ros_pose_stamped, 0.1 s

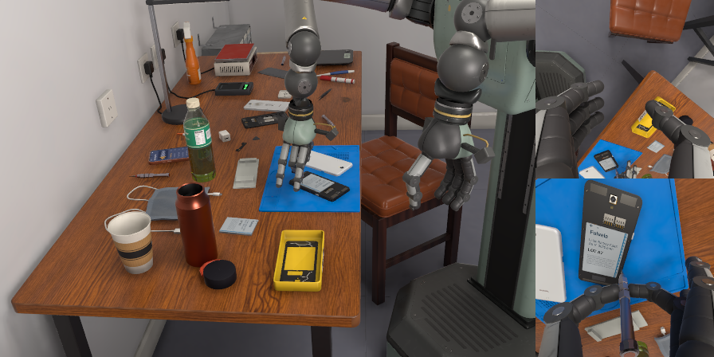R 498 -175 66, 4 -5 -100, 76 64 0, 5, tips 0 -13 129, 23 81 144, 0 10 131, -23 81 144. L 472 292 216, 18 0 -98, 98 -2 18, 52, tips 0 36 145, 23 -34 146, 0 -34 146, -23 -34 146. Base. Camera 1056 971 770, -33 -80 -49, -90 42 -8
right_pose: {position: {x: 0.4979, y: -0.1749, z: 0.0662}, orientation: {x: 0.421, y: 0.906, z: -0.016, w: 0.028}}
right_gripper: {position: 0.0050}
right_thumb: {thumb_x: 0.0000, thumb_y: -0.0130, thumb_z: 0.1290}
right_index: {index_x: 0.0230, index_y: 0.0806, index_z: 0.1445}
right_middle: {middle_x: 0.0000, middle_y: 0.0097, middle_z: 0.1307}
right_ring: {ring_x: -0.0230, ring_y: 0.0810, ring_z: 0.1443}
left_pose: {position: {x: 0.4721, y: 0.2917, z: 0.2164}, orientation: {x: 0.709, y: 0.699, z: 0.067, w: 0.063}}
left_gripper: {position: 0.0525}
left_thumb: {thumb_x: 0.0000, thumb_y: 0.0359, thumb_z: 0.1452}
left_index: {index_x: 0.0230, index_y: -0.0342, index_z: 0.1464}
left_middle: {middle_x: 0.0000, middle_y: -0.0343, middle_z: 0.1465}
left_ring: {ring_x: -0.0230, ring_y: -0.0345, ring_z: 0.1462}
base: {forward: 0.0000, left: 0.0000, turn_left: 0.000}

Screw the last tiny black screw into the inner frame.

right_pose: {position: {x: 0.4960, y: -0.1736, z: 0.0664}, orientation: {x: 0.172, y: 0.985, z: -0.008, w: 0.031}}
right_gripper: {position: 0.0000}
right_thumb: {thumb_x: 0.0000, thumb_y: 0.0082, thumb_z: 0.1123}
right_index: {index_x: 0.0230, index_y: 0.0815, index_z: 0.1439}
right_middle: {middle_x: 0.0000, middle_y: -0.0231, middle_z: 0.0983}
right_ring: {ring_x: -0.0230, ring_y: 0.0815, ring_z: 0.1439}
left_pose: {position: {x: 0.4721, y: 0.2915, z: 0.2161}, orientation: {x: 0.709, y: 0.699, z: 0.067, w: 0.063}}
left_gripper: {position: 0.0523}
left_thumb: {thumb_x: 0.0000, thumb_y: 0.0360, thumb_z: 0.1451}
left_index: {index_x: 0.0230, index_y: -0.0343, index_z: 0.1463}
left_middle: {middle_x: 0.0000, middle_y: -0.0340, middle_z: 0.1466}
left_ring: {ring_x: -0.0230, ring_y: -0.0343, ring_z: 0.1467}
base: {forward: 0.0001, left: 0.0000, turn_left: 0.000}
